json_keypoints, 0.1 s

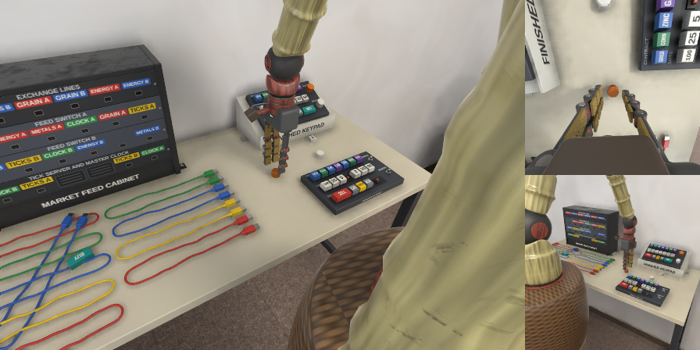R 568 26 48, -1 0 -100, -97 -24 1, 40. Base. Camera -57 274 570, 72 -24 -65, -29 -96 3
{"arm": {"points": [568.7, 26.2, 168.3, 596.8, 33.3, 48.1, 539.0, 19.3, 48.5]}, "base": [0.0, 0.0, 0.000]}

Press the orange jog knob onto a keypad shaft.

{"arm": {"points": [567.2, 25.7, 153.4, 595.8, 33.1, 33.3, 537.9, 19.0, 33.4]}, "base": [0.2, -0.2, 0.000]}
